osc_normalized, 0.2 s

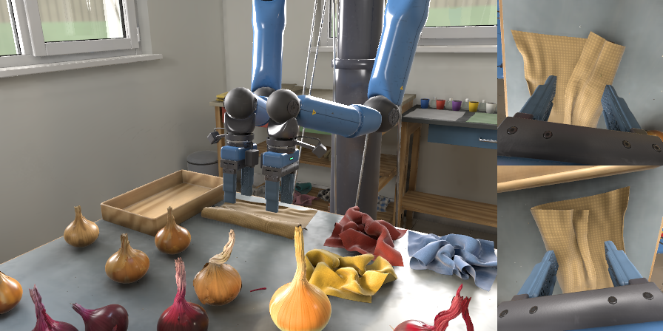R 492 -39 54, 12 2 -99, -99 -12 -12, 68. L 481 75 55, 10 1 -99, 99 12 10, 66. Base. Camera 1262 589 452, -75 -58 -31, -60 80 -3

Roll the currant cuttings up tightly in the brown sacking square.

[-0.045, 0.003, -0.030, 0.004, -0.058, 0.000, -0.32, -0.040, -0.004, -0.028, 0.005, -0.049, -0.001, -0.34, 0.000, 0.000, 0.000]
